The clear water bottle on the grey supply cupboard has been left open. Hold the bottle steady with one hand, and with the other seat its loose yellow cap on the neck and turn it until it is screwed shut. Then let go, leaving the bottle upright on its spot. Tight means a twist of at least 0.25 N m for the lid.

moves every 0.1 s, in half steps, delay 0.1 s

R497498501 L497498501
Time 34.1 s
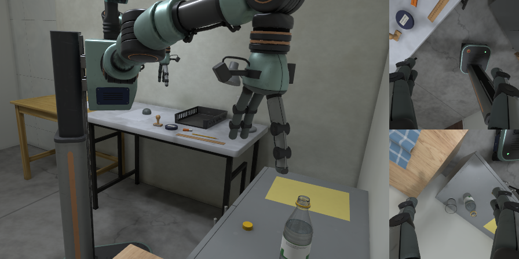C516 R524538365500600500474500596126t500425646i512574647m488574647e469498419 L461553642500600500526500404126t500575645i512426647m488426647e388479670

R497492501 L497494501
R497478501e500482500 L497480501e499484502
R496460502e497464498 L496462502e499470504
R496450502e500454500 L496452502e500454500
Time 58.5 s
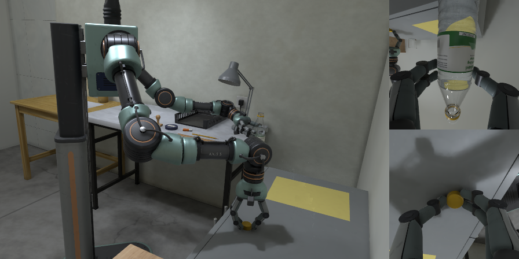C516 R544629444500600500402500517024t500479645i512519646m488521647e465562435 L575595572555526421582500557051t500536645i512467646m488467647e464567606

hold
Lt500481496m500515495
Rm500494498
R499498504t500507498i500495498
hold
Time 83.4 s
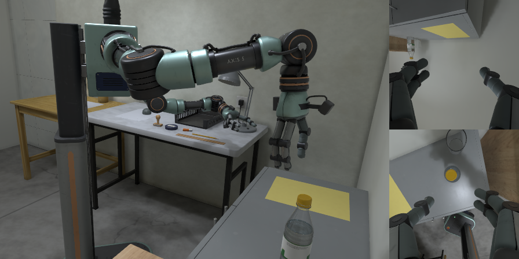C516 R554557404510599492429502430070t500456645i512543646m488543647e471517416 L563593587555526420582500557090t500554646i512447647m488448647e454575614

hold
hold
hold
hold
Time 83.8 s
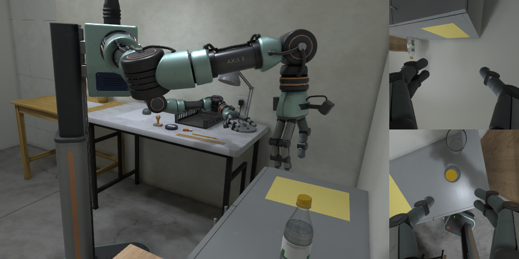C516 R554557404510599492429502430070t500456645i512543646m488543647e471517416 L563593587555526420582500557090t500554646i512447647m488448647e454575614

done
